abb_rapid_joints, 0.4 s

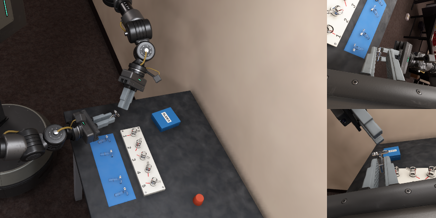R joints 72 39 -98 94 12 4 73, 660 -61 144, 52 85 -9, 86 -52 2, 12. L joints 97 15 -103 62 -33 36 140, 687 -13 184, 8 -77 -63, -35 -61 71, 21. Torso joints 664. Camera 936 -696 1041, -10 65 -75, 90 38 21
T_ROB_R: MoveAbsJ [72.2,38.5,-97.9,93.5,12.2,3.7,73.4], vmax, fine, tool0;
T_ROB_R: g_MoveTo 12.2;
T_ROB_L: MoveAbsJ [96.8,15.1,-103.0,62.4,-33.4,35.6,139.7], vmax, fine, tool0;
T_ROB_L: g_MoveTo 20.7;
Set_torso [664.2];

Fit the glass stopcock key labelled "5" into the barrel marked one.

T_ROB_R: MoveAbsJ [72.2,38.5,-97.9,93.4,12.1,3.7,73.5], vmax, fine, tool0;
T_ROB_R: g_MoveTo 0.0;
T_ROB_L: MoveAbsJ [95.4,15.5,-102.0,62.6,-32.7,35.2,140.2], vmax, fine, tool0;
